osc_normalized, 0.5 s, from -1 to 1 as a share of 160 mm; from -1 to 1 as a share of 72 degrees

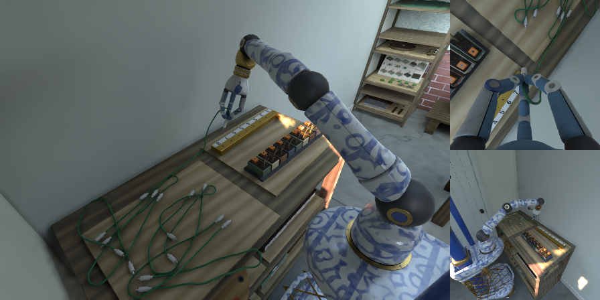R 651 -23 1067, 6 42 -91, 98 16 14, 2, tips 0 -10 147, 6 4 148, -9 3 147. Base. Camera 92 538 1537, 56 -54 -63, -71 -70 -3

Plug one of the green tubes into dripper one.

[-0.314, -0.671, -0.001, -0.106, -0.088, 0.231, 1.00, 0.000, 0.000, 0.000, 0.000, 0.000, 0.000, 0.000, 0.000, 0.000, 0.000, 0.000, 0.000]
